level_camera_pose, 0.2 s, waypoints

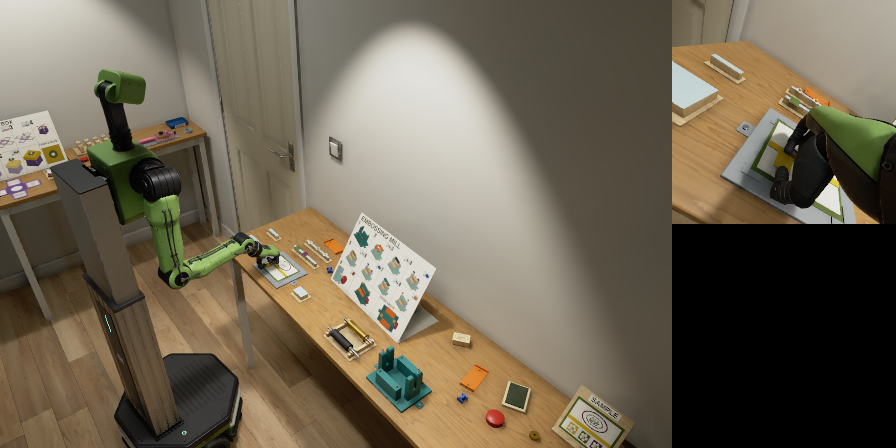R -297 1374 1727, 0 100 10, 79 -6 61, 11, tips 17 28 107, 17 64 109, 7 44 69, -10 40 61. Base. Camera 1390, -1 56 83, 100 2 0
R426844682500600510579494561011t500500500i500500500m500500500r500500500 B500500500

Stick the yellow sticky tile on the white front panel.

R425845682500600509579494561000t500502499i501496498m500500501r500500501
